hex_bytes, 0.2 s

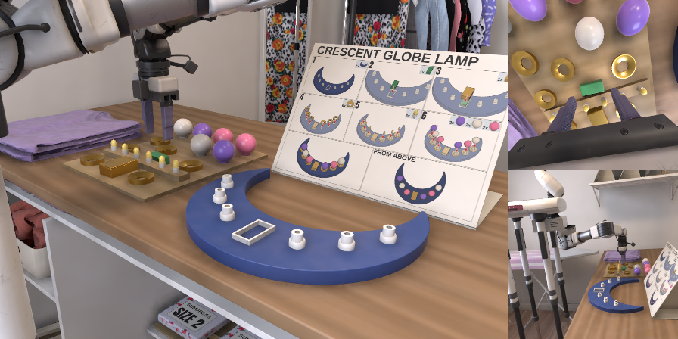R -207 255 952, 1 100 0, 69 -1 -72, 64. Base. Camera 337, 0 34 94, 100 -1 0

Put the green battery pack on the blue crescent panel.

7EF7E88B480E7E78016BF800800800
